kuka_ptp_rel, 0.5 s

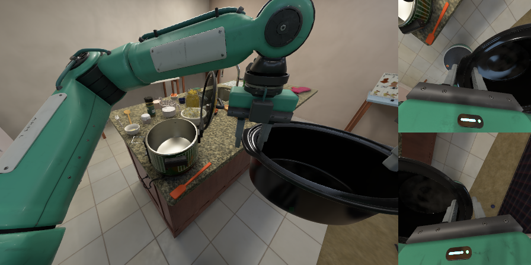R joints 132 69 -90 121 -55 114 64, 378 -341 301, 1 1 -100, -8 -100 -1, 36. L joints 116 11 -76 101 120 -102 91, 403 -60 296, -1 0 -100, -9 -100 0, 36. Torso joints 594. Base. Camera 143 10 490, 82 15 -56, 17 -98 0

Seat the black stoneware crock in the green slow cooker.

R: PTP_REL {A1 -0.13, A2 0.33, A3 -0.06, A4 -0.11, A5 -0.22, A6 0.06, A7 -0.43}
R: GRIP(26.4)
L: PTP_REL {A1 0.00, A2 -0.38, A3 -0.13, A4 -0.40, A5 -0.08, A6 -0.04, A7 -0.07}
L: GRIP(0.6)
SET_base({forward -19.9, left 157.2, turn_left -11.22})
